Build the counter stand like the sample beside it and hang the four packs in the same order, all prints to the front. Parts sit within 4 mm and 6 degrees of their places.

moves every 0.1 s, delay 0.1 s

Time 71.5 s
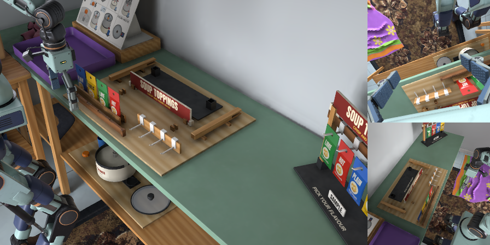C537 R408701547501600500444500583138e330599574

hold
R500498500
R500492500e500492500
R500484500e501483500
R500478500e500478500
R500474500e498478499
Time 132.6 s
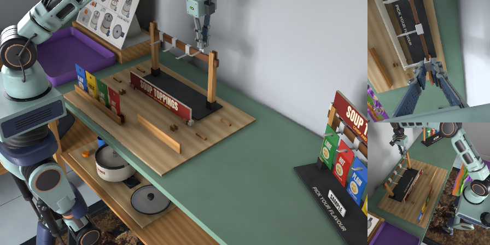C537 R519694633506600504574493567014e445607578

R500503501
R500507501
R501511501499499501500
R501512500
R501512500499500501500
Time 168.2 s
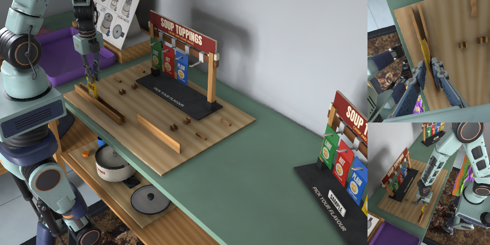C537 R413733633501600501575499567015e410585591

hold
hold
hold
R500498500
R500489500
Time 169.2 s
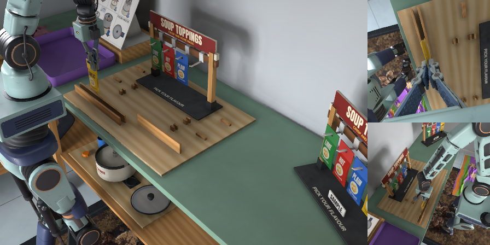C537 R416717632501600501574498567001e404579579

R555493484e516502484
R558497483
R559498484500500499500
R559498485500500498500
R559498487
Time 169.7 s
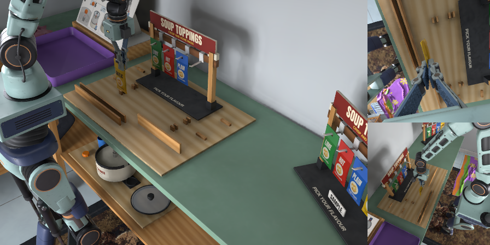C537 R447713623501600501574498567001e413580570

R560498489501500499500
R561498491e529515491
R561497493e530518492
R561497494500500498500e529520495
R560498495
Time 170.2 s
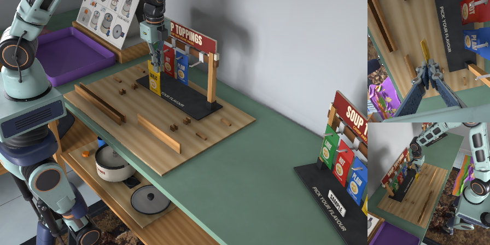C537 R480712617501600502574498567001e428588566

R556498495
R550498496
R537499499501499498500
R523499503
R511499503500500499500
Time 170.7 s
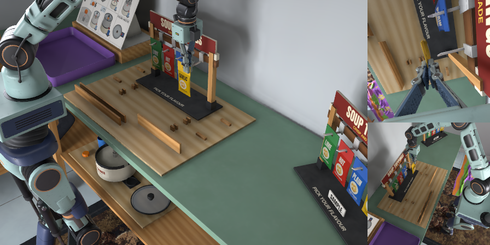C537 R506711615503600503574496567001e442600566

hold
hold
hold
R502500503
R504501505
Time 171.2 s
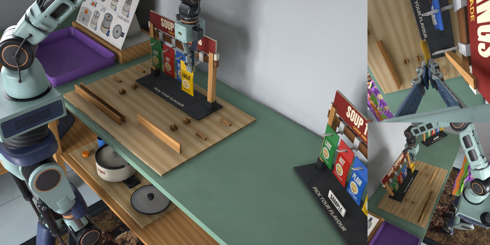C537 R508711616503600502574496567001e443601566

R505501506
R505501505
R506501505501500499500
R505503505
R505503505501500499500
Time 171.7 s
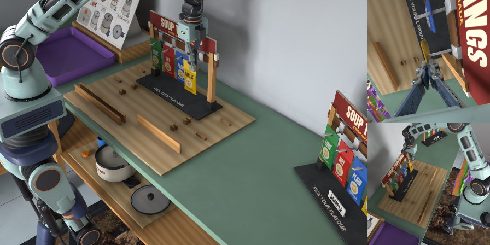C537 R511712619504600503574495567001e445604568

R506503506501500499500
R508501506502500498500
R509500507502500498500
R509500507502500498500
R507502507
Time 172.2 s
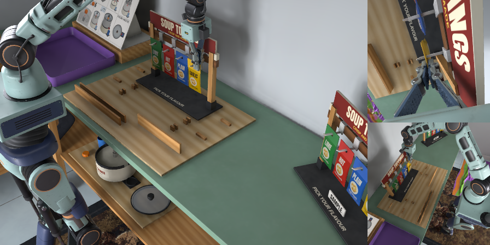C537 R515712622506600506574492567001e447606570

R504501504
hold
hold
hold
R500500500500500500510
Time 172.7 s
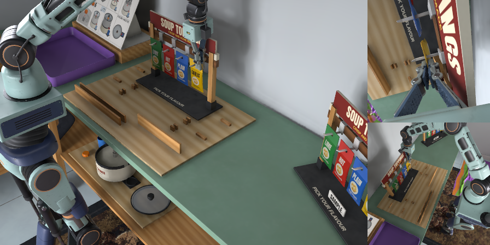C537 R516713624507600506574491567001e448607570

R500500500500500500507
hold
hold
R500499500
R499490500502500498500
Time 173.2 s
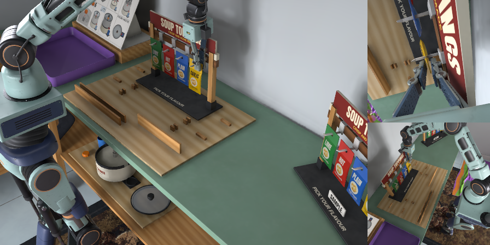C537 R516713624507600506574491567013e448607570

R498480499504500496500e489482487
R493473493505500495500e483475482
R487473487504500495540e476471479
R475480478502500497540
R465488469501500499540
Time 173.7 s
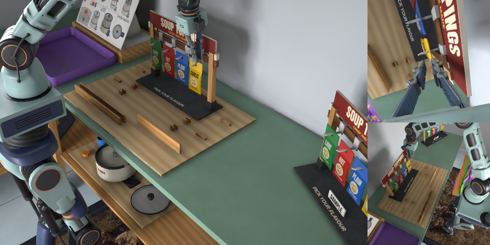C537 R512701620515598513572480566021e440597563

R460495463500500500540
R458498462500500501530
R460500465
R466500470
R475500478
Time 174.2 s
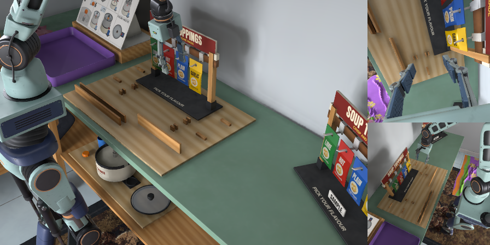C537 R490699601516598514572479566070e420582553

R484500485
R493501493e496498495
hold
R500500500
hold
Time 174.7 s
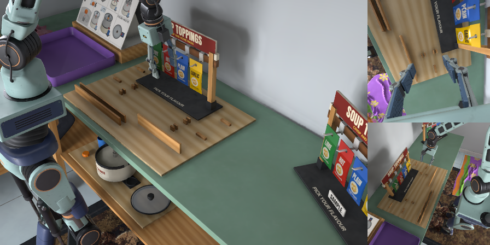C537 R484699595515598513572480566070e412578551

hold
hold
hold
hold
hold
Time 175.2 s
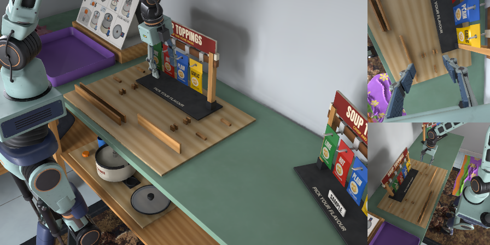C537 R484699595515598513572480566070e413578551

hold
hold
hold
hold
hold
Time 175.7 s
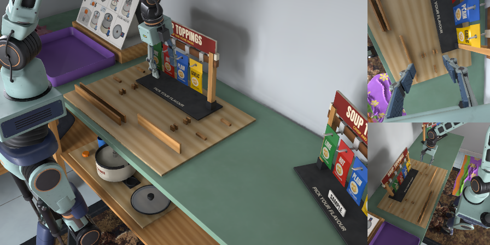C537 R484699595515598513572480566070e413578551

hold
hold
hold
hold
hold
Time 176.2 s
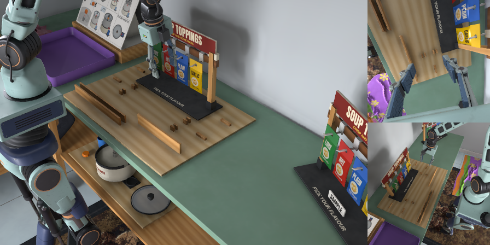C537 R484699595515598513572480566070e413578551

hold
hold
hold
hold
hold
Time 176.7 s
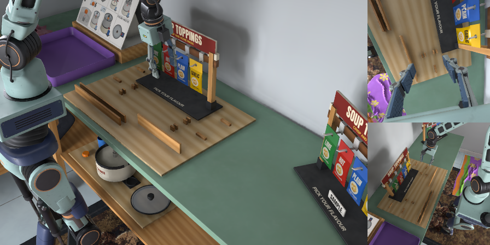C537 R484699595515598513572480566070e413578551

done
